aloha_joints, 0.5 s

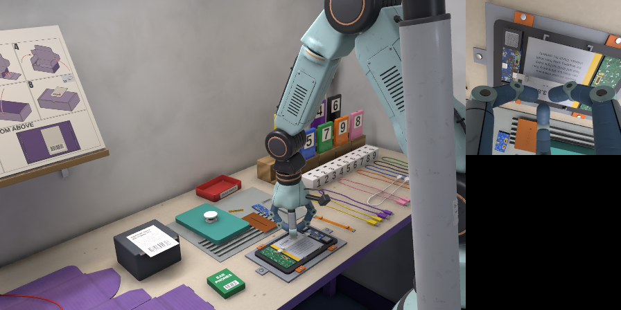R joints 0 18 128 -11 26 -61, 345 -25 838, -2 -9 -100, 33 94 -9, 16, tips 0 -16 132, 14 8 132, -14 8 133. Torso joints 230. Base. Camera -254 700 1426, 69 -62 -37, -68 -73 -5
[0.009, 0.317, 2.229, -0.192, 0.458, -1.071, 0.11, 0.000, -0.016, 0.132, 0.014, 0.008, 0.132, -0.014, 0.008, 0.133, 0.230, 0.000, 0.000, 0.000]

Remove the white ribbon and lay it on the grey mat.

[-0.151, 0.352, 2.264, -0.343, 0.399, -1.075, 0.11, 0.000, -0.016, 0.132, 0.014, 0.008, 0.133, -0.014, 0.008, 0.133, 0.230, 0.000, 0.000, 0.000]
